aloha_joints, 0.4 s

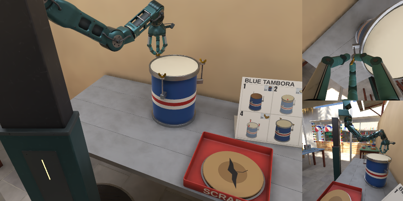R joints 45 44 69 26 -83 140, 514 -368 328, -1 -1 -100, -100 1 1, 16, tips 0 -16 152, 12 7 152, -16 9 154. Torso joints 774. Base. Camera -722 -416 831, 83 6 -55, 5 -100 -4
[0.787, 0.768, 1.212, 0.460, -1.454, 2.436, 0.11, 0.000, -0.016, 0.152, 0.012, 0.007, 0.152, -0.016, 0.009, 0.154, 0.774, 0.000, 0.000, 0.000]

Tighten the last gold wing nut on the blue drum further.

[0.803, 0.815, 1.124, 0.579, -1.531, 2.214, 0.18, 0.000, -0.020, 0.153, 0.029, 0.017, 0.156, 0.004, -0.003, 0.137, 0.774, 0.000, 0.000, 0.000]
